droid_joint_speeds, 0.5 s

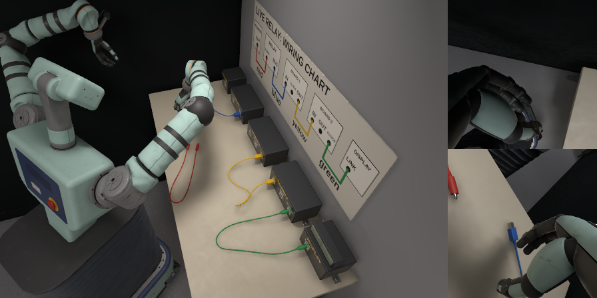R joints 126 42 -105 71 -60 84 47, 589 -38 107, 33 1 -94, -78 57 -27, 46, tips 12 10 104, 18 68 105, 4 69 105. L joints 146 88 -102 101 -100 121 -68, 502 272 271, 27 -59 -76, 28 -71 65, 24, tips 13 -21 105, 18 -58 105, 3 -58 106. Torso joints 124. Base. Camera -56 -716 926, 51 39 -76, 60 -80 -1

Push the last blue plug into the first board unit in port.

[-0.07, -0.18, 0.04, -0.25, 0.24, 0.19, 0.45, 0.42, 0.000, 0.000, 0.000, 0.000, 0.000, 0.000, 0.000, 0.000, 0.000, 0.00, 0.00, 0.00, 0.00, 0.00, 0.00, 0.00, 0.70, 0.000, 0.000, 0.000, 0.000, 0.000, 0.000, 0.000, 0.000, 0.000, 0.000, 0.000, 0.000, 0.000]
